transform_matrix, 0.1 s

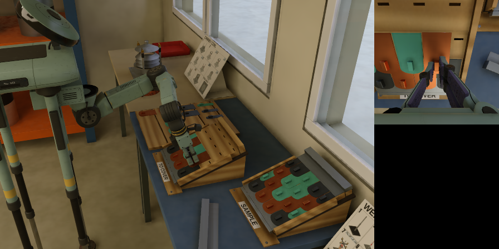R 594 -362 78, 34 -2 -94, -6 -100 0, 11. Base. Camera 169 -1491 942, 29 81 -50, 94 -34 0
matrix: 0.939 -0.055 0.339 0.594 -0.053 -0.998 -0.017 -0.362 0.340 -0.002 -0.941 0.078; gripper: 0.011
base: 0.000 0.000 0.000

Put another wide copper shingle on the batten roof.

matrix: 0.939 -0.055 0.340 0.594 -0.052 -0.998 -0.017 -0.362 0.340 -0.002 -0.940 0.078; gripper: 0.026
